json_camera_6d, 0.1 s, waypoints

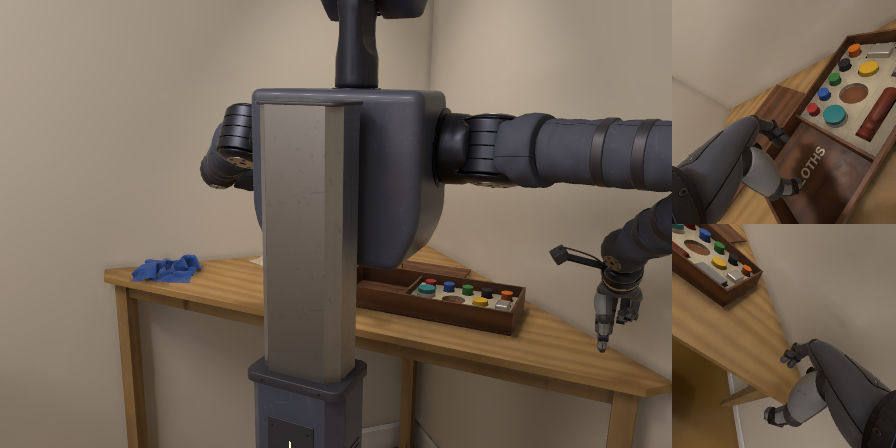R 501 209 1102, -1 97 24, 44 -21 88, 71, tips 15 4 124, 24 90 125, 6 90 125, -10 41 66, -21 39 60. L 118 89 1515, -1 97 24, -77 15 -63, 58, tips 15 -11 125, 24 -83 126, 7 -83 126, -10 -40 66, -21 -39 59. Base. Camera 550, 1 -97 -24
{"right": {"position": [0.501, 0.209, 1.102], "rotation": [-0.900, -0.113, 0.421, 0.435, -0.206, 0.876], "gripper": 0.071, "thumb": [0.015, 0.004, 0.124], "index": [0.024, 0.090, 0.125], "middle": [0.006, 0.090, 0.125], "ring": [-0.010, 0.041, 0.066], "little": [-0.021, 0.039, 0.060]}, "left": {"position": [0.118, 0.089, 1.515], "rotation": [0.644, 0.191, -0.741, -0.765, 0.145, -0.627], "gripper": 0.058, "thumb": [0.015, -0.011, 0.125], "index": [0.024, -0.083, 0.126], "middle": [0.007, -0.083, 0.126], "ring": [-0.010, -0.040, 0.066], "little": [-0.021, -0.039, 0.059]}, "base": [0.000, 0.000, 0.000]}

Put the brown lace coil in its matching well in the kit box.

{"right": {"position": [0.501, 0.209, 1.102], "rotation": [-0.898, -0.113, 0.425, 0.439, -0.206, 0.874], "gripper": 0.070, "thumb": [0.015, 0.002, 0.124], "index": [0.024, 0.090, 0.125], "middle": [0.007, 0.091, 0.125], "ring": [-0.010, 0.041, 0.066], "little": [-0.021, 0.039, 0.060]}, "left": {"position": [0.075, 0.083, 1.533], "rotation": [0.601, 0.199, -0.774, -0.799, 0.131, -0.587], "gripper": 0.060, "thumb": [0.015, -0.010, 0.125], "index": [0.024, -0.083, 0.126], "middle": [0.007, -0.084, 0.126], "ring": [-0.010, -0.040, 0.064], "little": [-0.021, -0.039, 0.060]}, "base": [0.000, 0.000, 0.000]}
